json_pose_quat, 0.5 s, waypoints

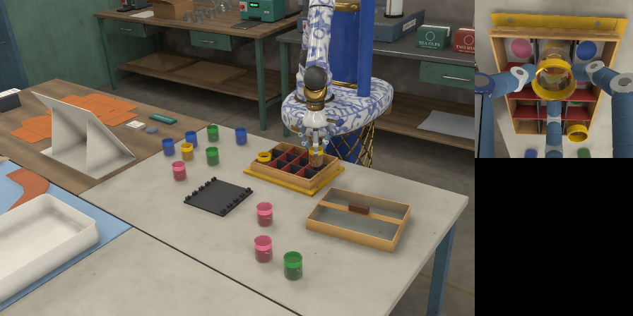R 340 200 119, -1 0 -100, 90 -43 -1, 40, tips 0 -28 146, 25 15 146, -23 14 146. Base. Camera 1557 1038 887, -62 -62 -47, -68 73 -8
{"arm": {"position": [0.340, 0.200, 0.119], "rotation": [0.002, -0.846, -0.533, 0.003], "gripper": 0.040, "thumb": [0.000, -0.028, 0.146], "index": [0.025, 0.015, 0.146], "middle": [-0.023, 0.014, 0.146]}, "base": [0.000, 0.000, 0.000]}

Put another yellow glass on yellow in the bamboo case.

{"arm": {"position": [0.338, 0.201, 0.079], "rotation": [0.002, -0.850, -0.526, 0.004], "gripper": 0.026, "thumb": [0.000, -0.009, 0.138], "index": [0.001, -0.001, 0.133], "middle": [0.000, 0.001, 0.134]}}
